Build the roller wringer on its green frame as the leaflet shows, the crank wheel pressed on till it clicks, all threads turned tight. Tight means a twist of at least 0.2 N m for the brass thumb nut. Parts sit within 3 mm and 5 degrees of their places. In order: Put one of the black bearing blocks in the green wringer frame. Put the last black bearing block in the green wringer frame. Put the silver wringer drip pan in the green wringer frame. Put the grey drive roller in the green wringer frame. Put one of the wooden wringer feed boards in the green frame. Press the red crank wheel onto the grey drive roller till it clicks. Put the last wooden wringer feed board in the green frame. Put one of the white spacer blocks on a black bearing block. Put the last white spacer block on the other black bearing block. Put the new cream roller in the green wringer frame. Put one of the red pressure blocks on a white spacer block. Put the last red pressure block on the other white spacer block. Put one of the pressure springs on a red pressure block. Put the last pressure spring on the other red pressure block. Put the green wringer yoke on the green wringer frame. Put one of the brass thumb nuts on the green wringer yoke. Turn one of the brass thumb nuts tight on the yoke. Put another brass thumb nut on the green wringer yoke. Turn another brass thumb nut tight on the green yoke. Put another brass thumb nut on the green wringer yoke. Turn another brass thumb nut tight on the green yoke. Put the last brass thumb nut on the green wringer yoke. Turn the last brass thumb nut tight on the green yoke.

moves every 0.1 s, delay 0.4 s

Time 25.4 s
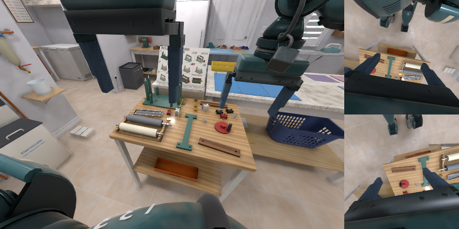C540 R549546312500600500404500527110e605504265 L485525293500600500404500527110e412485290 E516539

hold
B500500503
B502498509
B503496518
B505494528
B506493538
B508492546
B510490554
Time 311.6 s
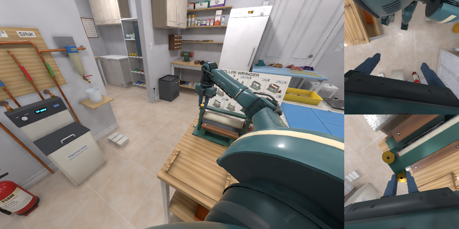C535 R544588399499600500553501415024e578556335 L439528253500600500422500437110e399487192 E461534

R502501500499557500500
R502501500499553500500
R502501500499533500500
R502501500500514500500
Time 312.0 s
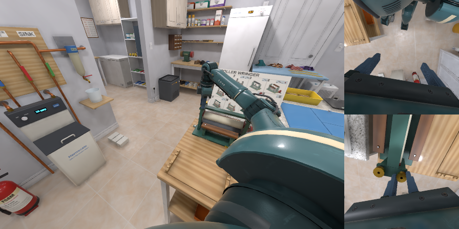C535 R544588399499600500474500403024e577557336 L439528253500600500422500437110e399487192 E461534

hold
hold
R500500500
hold
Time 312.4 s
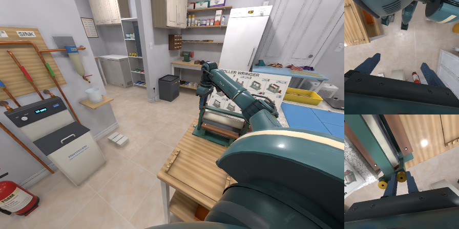C535 R544588400499600501431500428024e577558336 L439528253500600500422500437110e399487192 E461534

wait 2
R501500500500500500510
hold
R500500500
hold
R500500500500498500500
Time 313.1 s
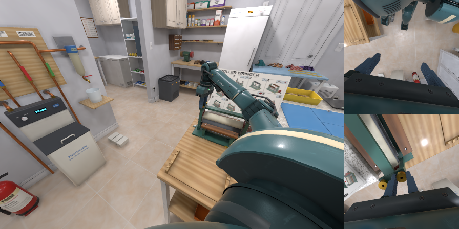C535 R544588399499600500430500428024e577558336 L439528253500600500422500437110e399487192 E461534

R500500500500481500500
R501501499500460500500
R501500499500447500500
R501500500500444500500
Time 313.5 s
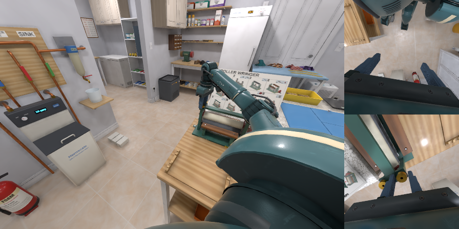C535 R544588399499600500431500428034e577558336 L439528253500600500422500437110e399487192 E461534

R500500501500444500500
R500500500501444500500
R500500500501444500500
R500500500500444500500
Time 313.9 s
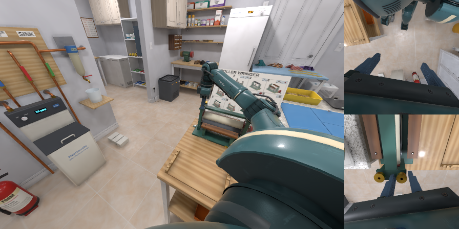C535 R544589399498600500493500400034e578557335 L439528253500600500422500437110e399487192 E461534

R500500500500443499500
R499500500501443500500
R500500500501443500500
R500500500500444500500
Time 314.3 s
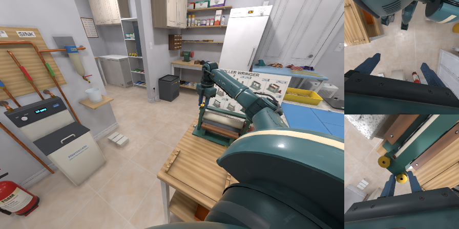C535 R544589399498600500568501426034e578555335 L439528253500600500422500437110e399487192 E461534

R500500500500443500500
R500500500500443500500
R500500500501444500500
R500500500501444500500
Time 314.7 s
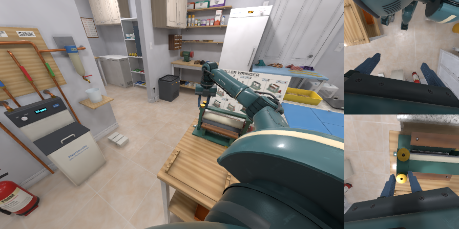C535 R544589399498600500600502500034e578554335 L439528253500600500422500437110e399487192 E461534

R500500500500444500500
R500500500500443500500
R499500500500443500500
R500500500501444500500
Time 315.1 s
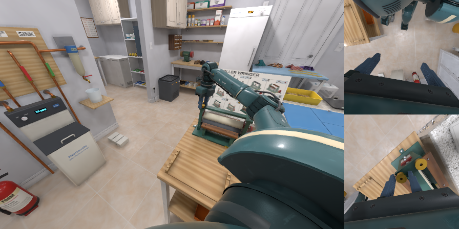C535 R544589399498600500568501573034e579554335 L439528253500600500422500437110e399487192 E461534

R500500500500444500500
R500500500500444500500
R499500500500444500500
R500500500501443500500
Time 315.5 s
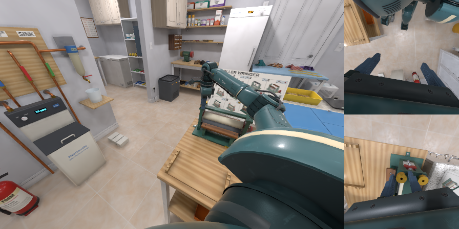C535 R544589399499600499492500600034e579553335 L439528253500600500422500437110e399487192 E461534

R500499500500444500500
R500500500500444500500
R500500500500443500500
R500500500500444500500
